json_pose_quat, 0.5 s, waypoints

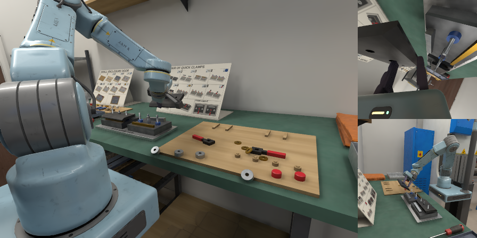R 517 154 117, 55 47 -69, -78 -2 -63, 42. Base. Camera -61 -343 267, 79 55 -28, 56 -83 -6
{"arm": {"position": [0.517, 0.154, 0.117], "rotation": [0.388, -0.710, 0.583, -0.067], "gripper": 0.042}, "base": [0.000, 0.000, 0.000]}

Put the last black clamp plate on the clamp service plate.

{"arm": {"position": [0.497, 0.196, 0.115], "rotation": [0.351, -0.711, 0.609, -0.020], "gripper": 0.031}}
